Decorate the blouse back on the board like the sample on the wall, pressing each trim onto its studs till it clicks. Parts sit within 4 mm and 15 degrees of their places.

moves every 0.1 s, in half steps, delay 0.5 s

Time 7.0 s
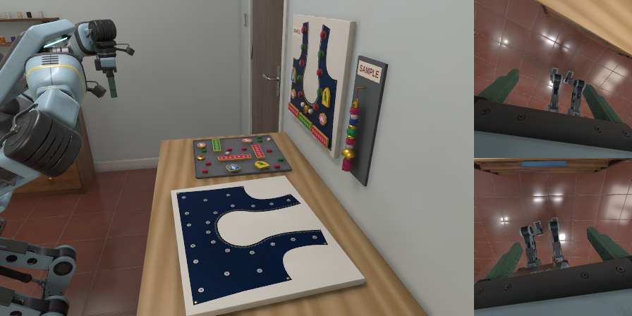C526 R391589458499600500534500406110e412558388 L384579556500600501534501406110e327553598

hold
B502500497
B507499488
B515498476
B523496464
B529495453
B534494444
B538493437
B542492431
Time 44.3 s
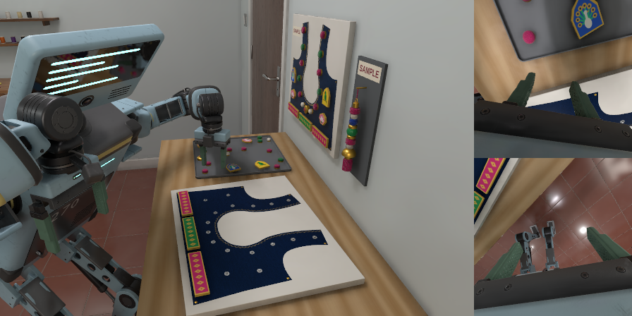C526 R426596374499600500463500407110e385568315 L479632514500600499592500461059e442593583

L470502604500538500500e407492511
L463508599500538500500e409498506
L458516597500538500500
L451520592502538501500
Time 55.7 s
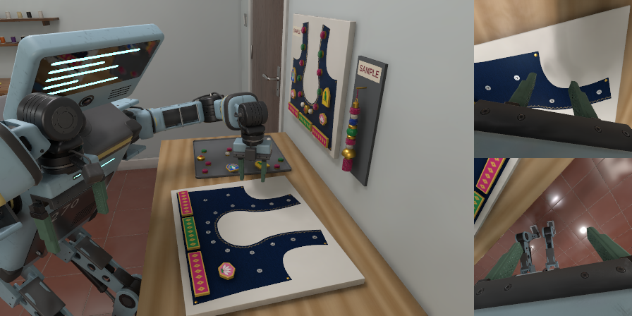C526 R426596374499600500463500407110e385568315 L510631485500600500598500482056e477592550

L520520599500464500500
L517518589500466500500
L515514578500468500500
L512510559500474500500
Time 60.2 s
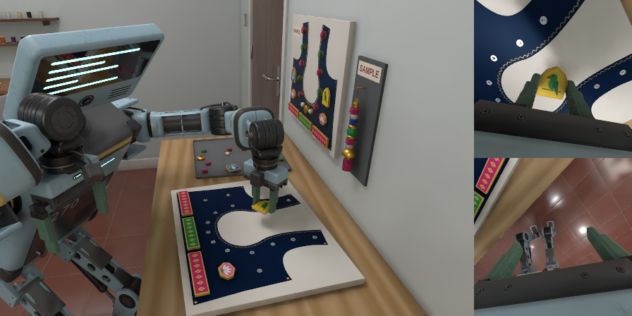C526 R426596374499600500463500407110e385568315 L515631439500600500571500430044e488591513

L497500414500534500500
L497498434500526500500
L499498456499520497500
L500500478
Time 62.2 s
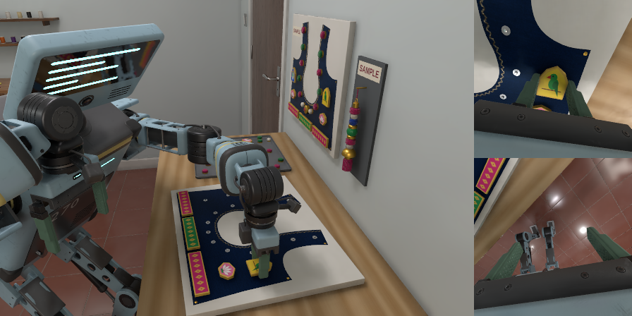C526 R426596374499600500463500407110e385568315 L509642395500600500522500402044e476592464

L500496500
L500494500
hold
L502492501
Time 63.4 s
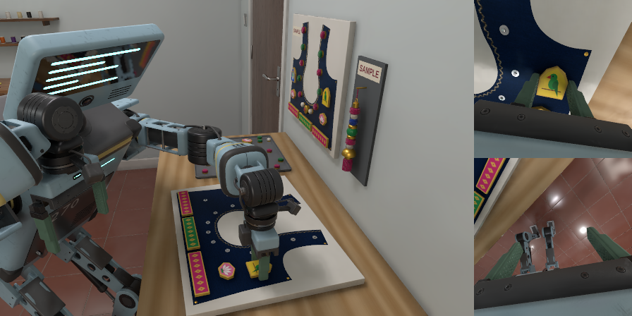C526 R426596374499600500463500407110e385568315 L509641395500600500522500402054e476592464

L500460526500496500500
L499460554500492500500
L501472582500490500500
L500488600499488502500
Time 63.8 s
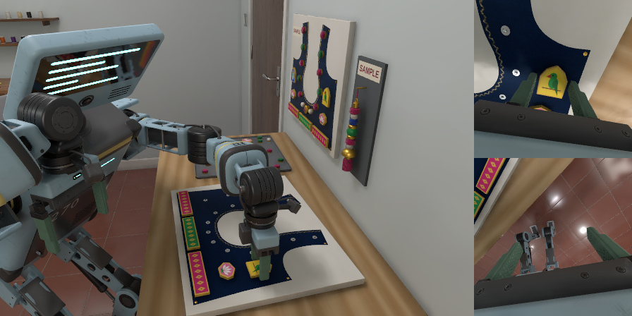C526 R426596374499600500463500407110e385568315 L509640395500600500522500403054e476591464

L499496608499486502500
L499500608500488500500
L500502610502488501500
L500502610501488503500
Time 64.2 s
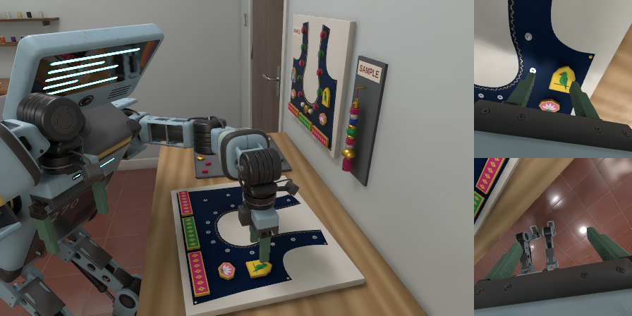C526 R426596374499600500463500407110e385568315 L509632403501600500526500403059e480588471

L501502608501488503500
L499502608501488503500e491498600
L499500608500486500500e484500602
L501500608500486500500e477502597
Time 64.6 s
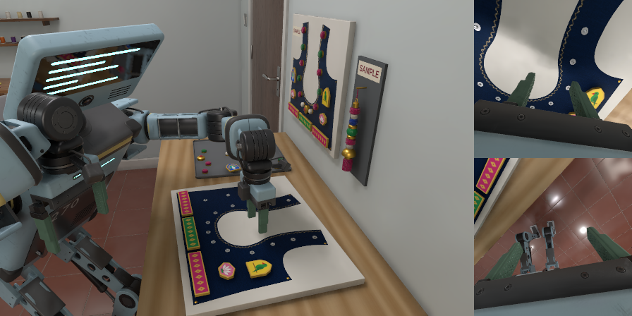C526 R426596374499600500463500407110e385568315 L509631430501600500536499407059e488590503

L501500608501488503500e473506593
L501500608499488502500e467506590
L499502608500488500500e459506589
L499496608500488500500e451500586
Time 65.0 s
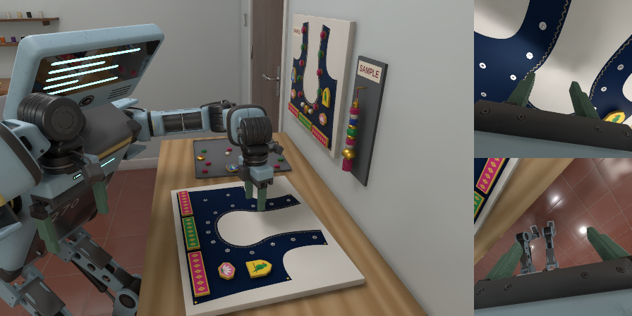C526 R426596374499600500463500407110e385568315 L509632451500600500544500410059e487591520

L499502608502488501500
L501504608502486501500
L501502608500488500500
L499498608500488500500
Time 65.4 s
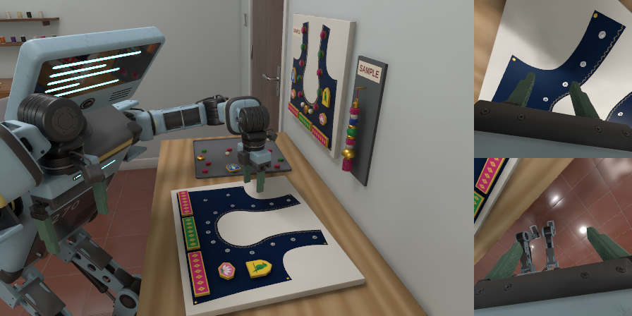C526 R426596374499600501463500407110e385569316 L510632475500600499553499415059e481593542

L498498610502488501500
L499500608502488501500
L499502606500486500500
L501500608500486500500
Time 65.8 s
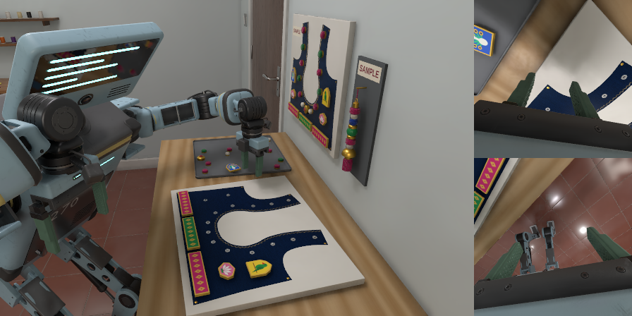C526 R426596374499600500463500407110e385567315 L510632499500600500561500421059e470593560

L501500608500488500500
L499500608500488500500
L499500608500488500500
L499502608502488501500e462504519
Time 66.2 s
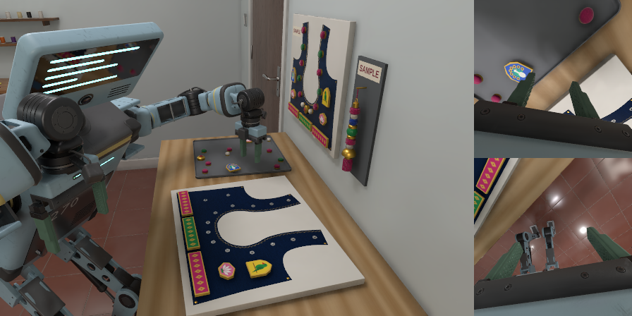C526 R426596374499600500463500407110e385567315 L510632526500600500569500428059e453593576

L499506606502488501500e467506517
L499508606500488500500e470504514
L499514606500488500500e476500512
L498522603500486500500e484500508
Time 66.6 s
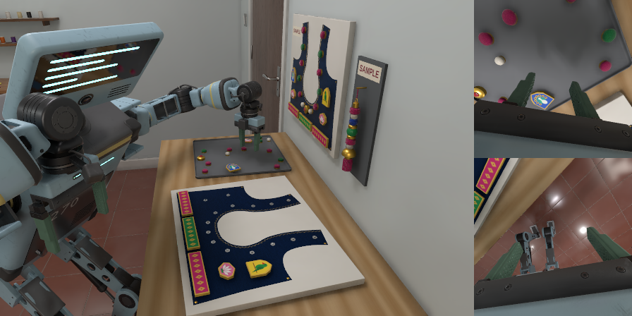C526 R426596374499600500463500407110e385567315 L510631547500600499575500434059e444593582

L499522592501488498500e487500505
L499516582503490499500e494502504
L499510565502490501500
L499504543
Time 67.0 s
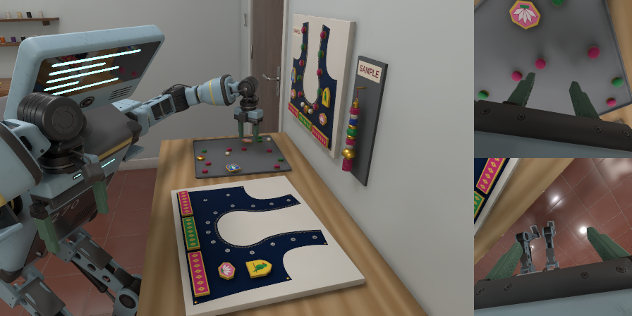C526 R426596374499600500463500407110e385568316 L510633571500600499581500441059e436593585

L501502520
L502500505501498498500
hold
hold
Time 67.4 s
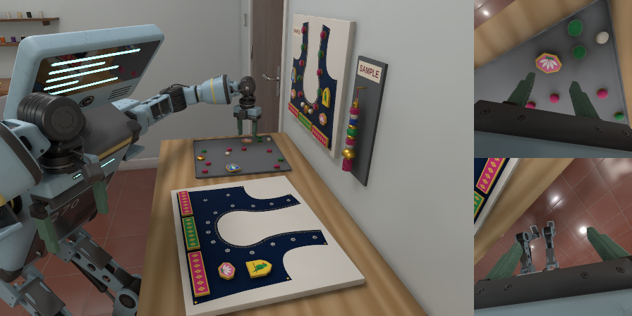C526 R426596374499600500463500407110e385568315 L510637591500600500586500448059e433593586

L499516502
L500534504
L501538503
L500532500
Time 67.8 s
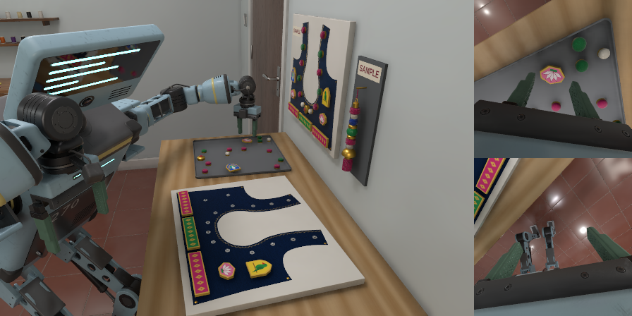C526 R426596374499600500463500407110e385568315 L510637595500600500587500450059e434593586

L500518500
L500510500500500500460
L500504500500500500460
L500502500500500500460
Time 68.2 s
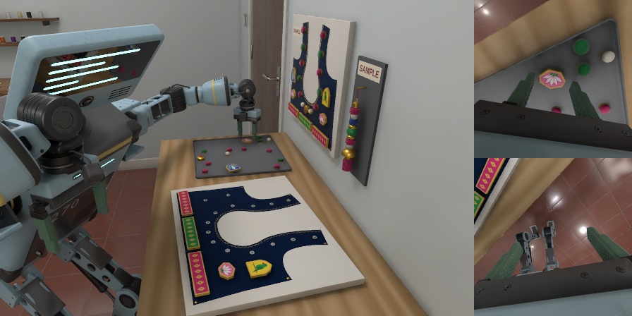C526 R426596374499600500463500407110e385568315 L510642595500600500587500450059e433593586

L500500500500500500490
L500498500500500500490
L500486500500500500490
L499468497500496500500
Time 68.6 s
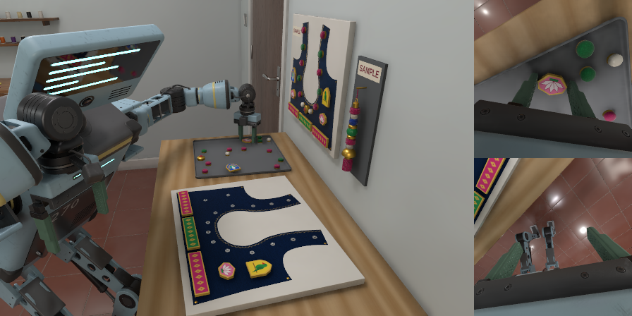C526 R426596374499600500463500407110e385568315 L510646595500600500587500450049e433594586

L496450488500484500500
L491442470500472500500
L482450443499460502500
L476466417499452502500
L473484404500450500500e484506508
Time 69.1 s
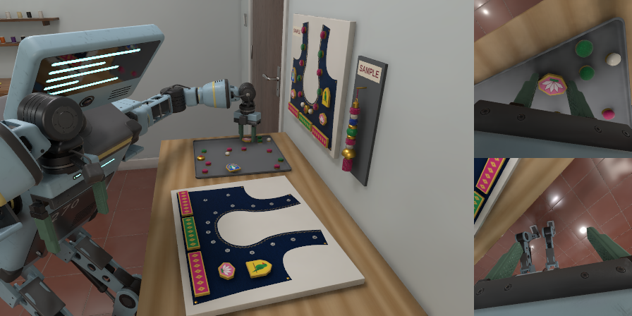C526 R426596374499600500463500407110e385568315 L510642595500600500587500451048e433593586

L470494401500450500500
L470498401499450502500
L471502402499450502500
L472502400497450501500
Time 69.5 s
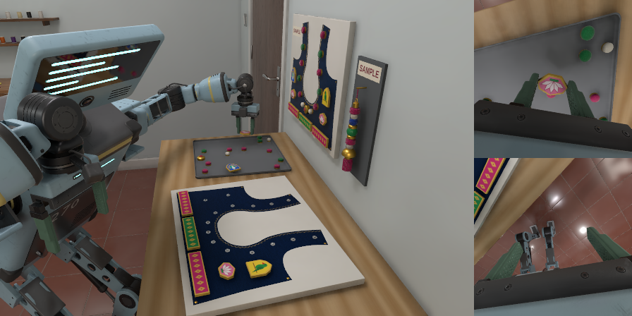C526 R426596374499600500463500407110e385568315 L506632583500600500598500478048e430592587

L470500399497450501500
L470500399497450501500
L470500399500450500500
L470500399500450500500
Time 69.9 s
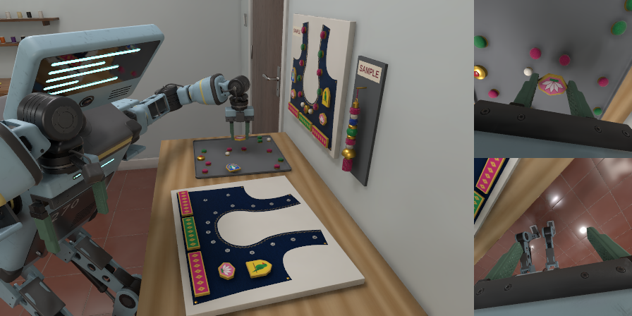C526 R426596374499600500463500407110e385568316 L500631564500600501599500511048e428593588

L472500400499450502500
L471500402497450501500
L471502402500448500500
Re498500499 L471500402500448500500e565498462
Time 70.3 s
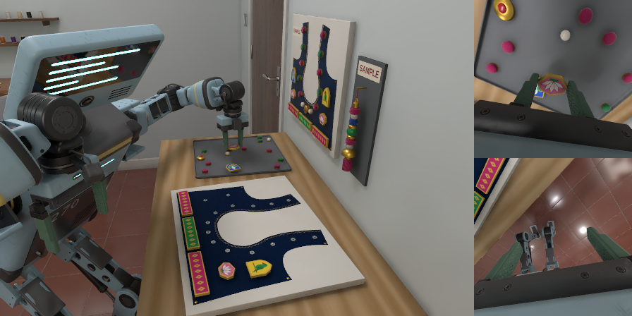C526 R426596374499600500463500407110e385568316 L492631539500600501586499552048e433593586

L470500401499450502500e570494456
L470498399498450499500e571494449
L470500399500448500500e577496439
L472500400499448502500e576490425
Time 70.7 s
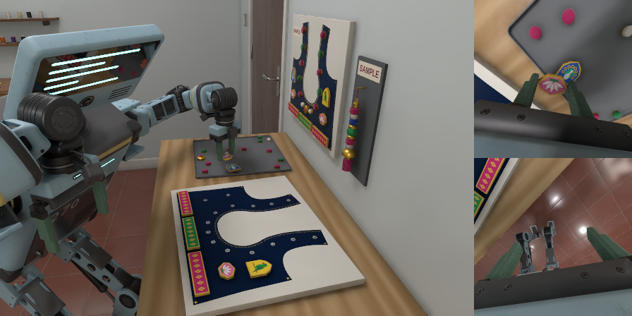C526 R426596374499600500463500407110e385568315 L487631520500600500564500577048e441593583

L471500402500450500500
L472500411498452499500
L476502423500454500500
L483500441500464500500
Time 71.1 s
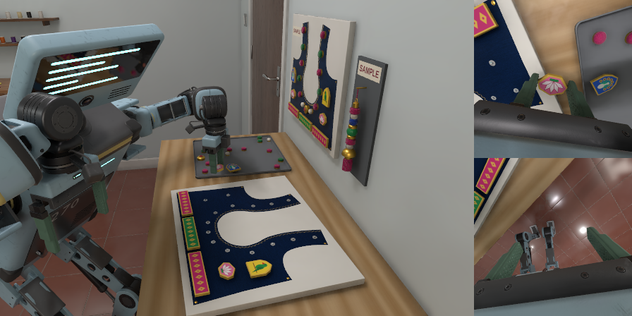C526 R426596374499600500463500407110e385568316 L479631495500600500525500597048e461592569

L489500459498474499500
L493500480498486499500
L498500495
hold
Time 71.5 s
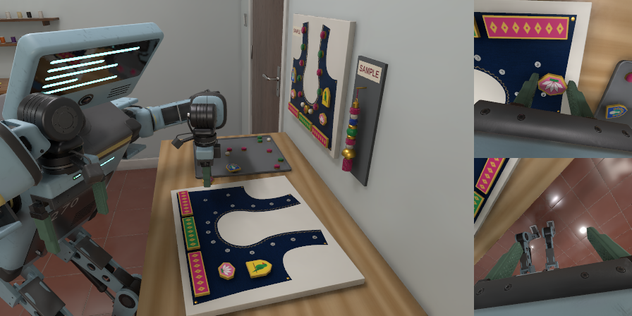C526 R426596374499600500463500407110e385567315 L473631478500600500493500600048e473591556

hold
L502522505
L503542508500498500500e495516513
L503542508e495514513
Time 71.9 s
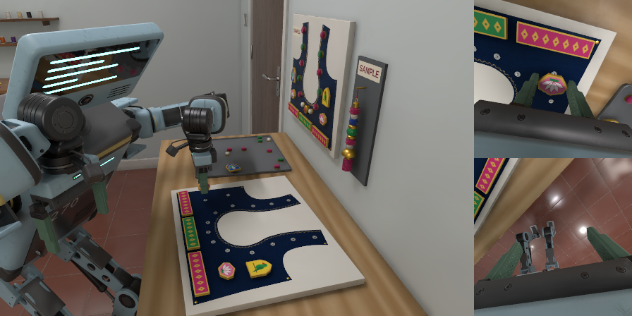C526 R426596374499600500463500407110e385567315 L471631470500600500477500597048e479590546

L501530503e497508507
L500520500e499508502
L500518500
L500522500
L502524501
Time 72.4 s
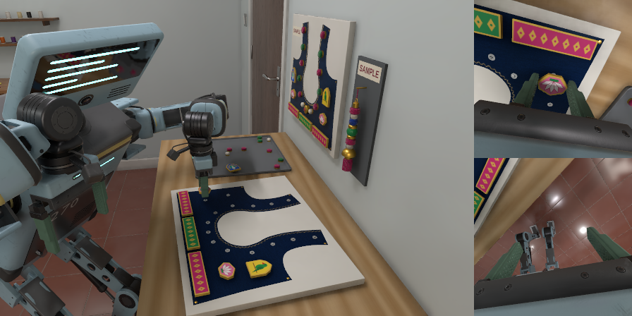C526 R426596374499600500463500407110e385568315 L471636471500600500477500597048e478592547

L502528501
hold
L501510503
L501496503
